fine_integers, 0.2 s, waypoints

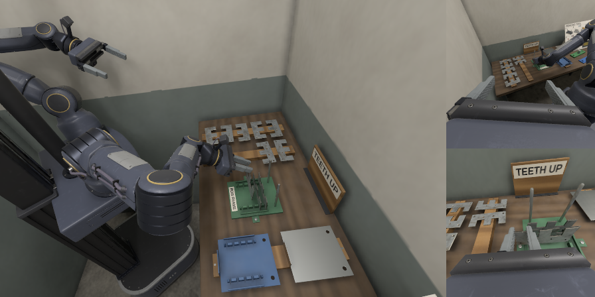R 445 -419 933, 68 -50 -54, -59 -81 1, 24. L 263 61 1241, 53 -74 -43, -84 -52 -14, 110. Base. Camera 95 -754 1508, 42 57 -70, 75 -66 -8
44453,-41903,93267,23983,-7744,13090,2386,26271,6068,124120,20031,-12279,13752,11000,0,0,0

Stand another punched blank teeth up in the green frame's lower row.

42864,-43597,92913,22962,-7439,14314,0,26284,6060,124113,20026,-12277,13773,11000,-2,-15,-2
